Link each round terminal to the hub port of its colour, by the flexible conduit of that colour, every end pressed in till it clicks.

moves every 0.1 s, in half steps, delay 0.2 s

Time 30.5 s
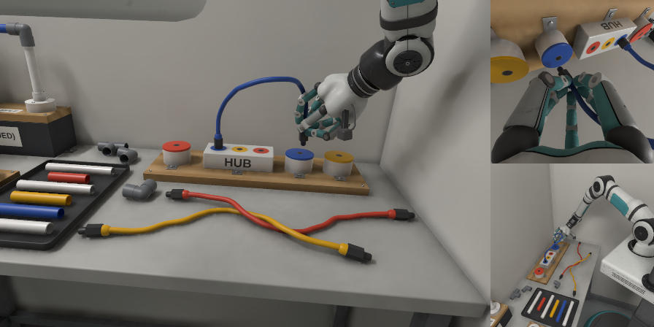C523 R534548423454568557462427557017t500484647i515495646m511513647r489513647l485495647e518426339

hold
Rm487498495r515499494
hold
R496502497499500503500r516499494
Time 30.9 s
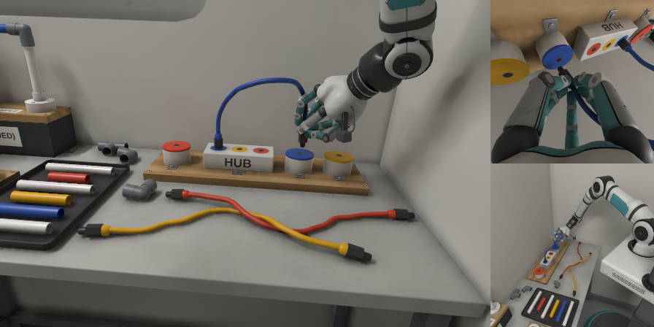C523 R534549423454568557462427557018t500484647i515495646m511513647r489513647l485495647e518427340

R493510494495500504500
R492512493494500505500m486498495r516499494
hold
R498500496
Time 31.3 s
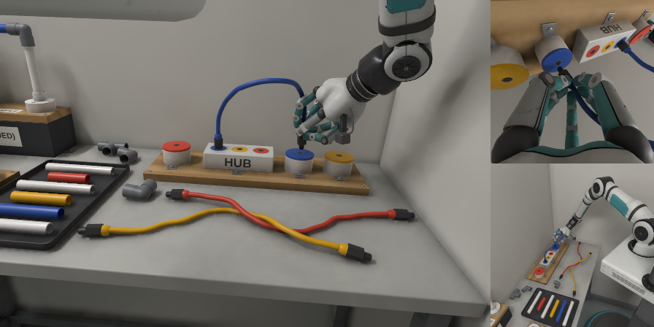C523 R533550422453569555464428559017t500484647i515495646m511513647r489513647l485495647e518428340

hold
Rm485498495r517499494
hold
Rr517499493
hold
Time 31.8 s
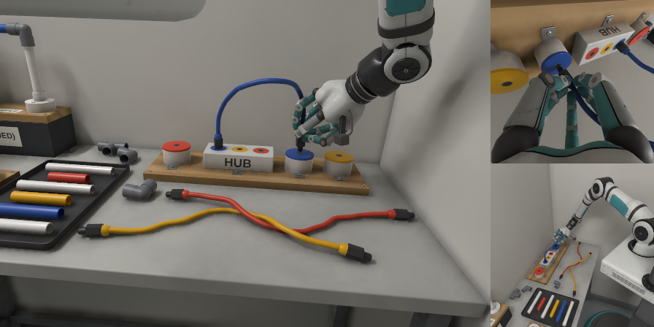C523 R533551422452569555464428559018t500484647i515495646m511513647r489513647l485495647e519429340

hold
R499500498m484497494
R499502498r518499493
R500504500
R500504500
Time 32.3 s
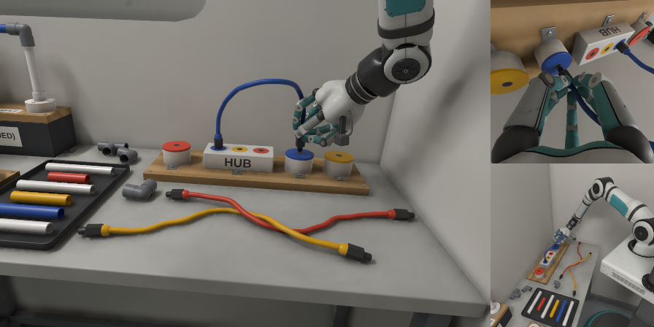C523 R533551422452569555464428559018t500484647i515495646m510513647r489513647l485495647e519429340

R499506498r518498492
R499508498501500502500r519498492
R502508499498500505500
R504508500496500511500
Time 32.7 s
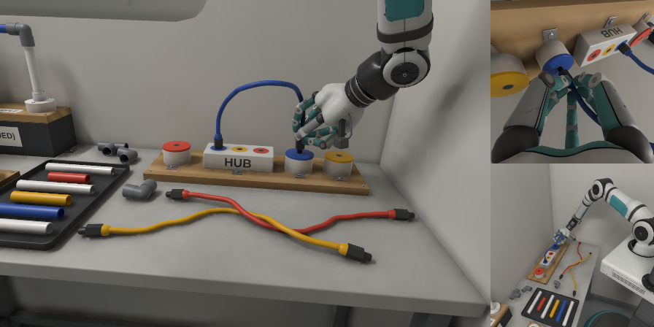C523 R533553422452569555464428559018t500484647i515495646m510513647r489513647l485495647e519430340

R504508500496500511500m484497493
R504506498497500508500
R501504497498500505500m483496493r519498492
hold
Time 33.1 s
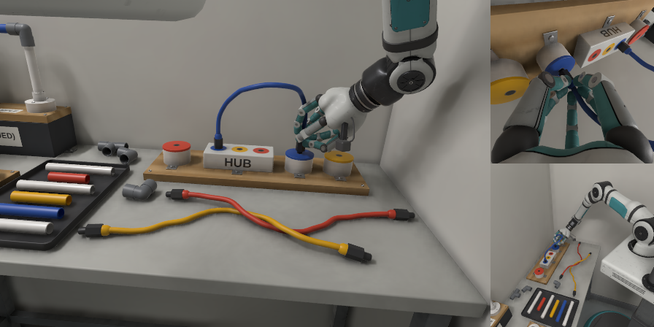C523 R534554422448567553469427561018t500484647i515495646m510514647r490514647l485495647e520435341

hold
R497500499494500492500r519497491
R497500499485498483500
R495500498480498476500m482495493
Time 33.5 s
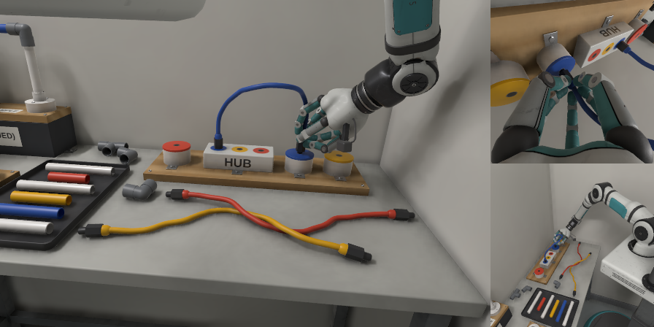C523 R534554422447566553470427562018t500484647i515495646m511514647r490514647l485495647e521436340

R495502498478498473500r519496491
R495502498476496472500
R495504498475496470500
R494510496475498470500m482494493
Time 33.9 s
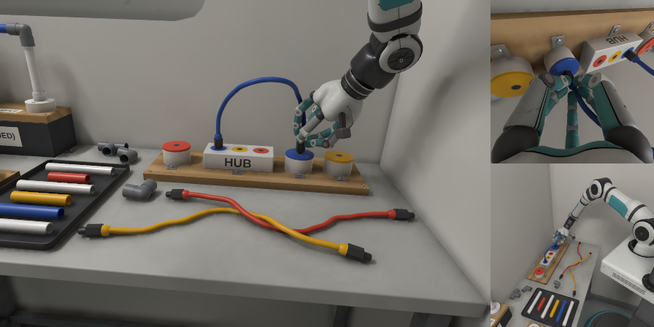C523 R534554422459581542457442570018t500484647i515495646m510514647r490514647l485495647e516429343

R494512496477498469500r520495491
R494514496478498473500
R494514496481498478500
R495520494488498488500m483494493r520495491
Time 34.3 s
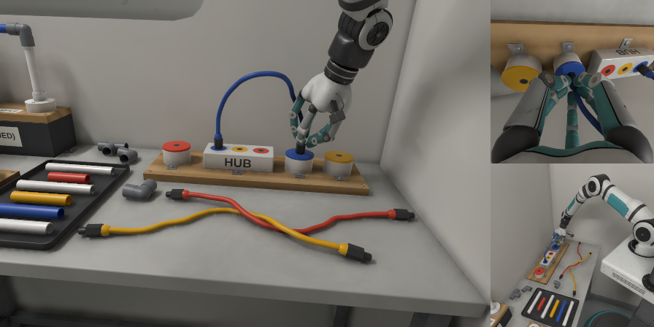C523 R534555422477593528446464576018t500484647i515495646m509514647r490514647l485495647e509423346

R497528493495496494500
R496532491496492497500m483494493
R497536488496490500500r520495491
R497538488496488500500
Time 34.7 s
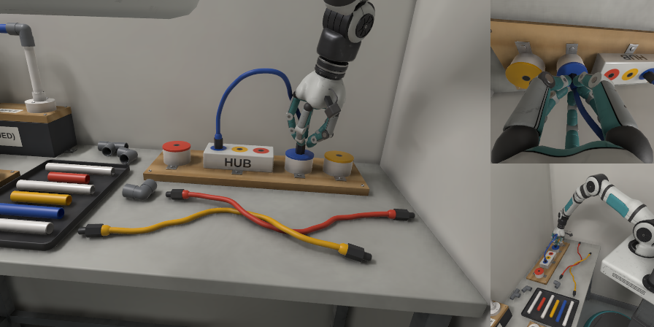C523 R534555422485596523442473576017t500484647i515495646m509514646r490514646l485495647e505423348

R498538487496488500500
R497538488r521495492
R497538488
R497538488493498499500
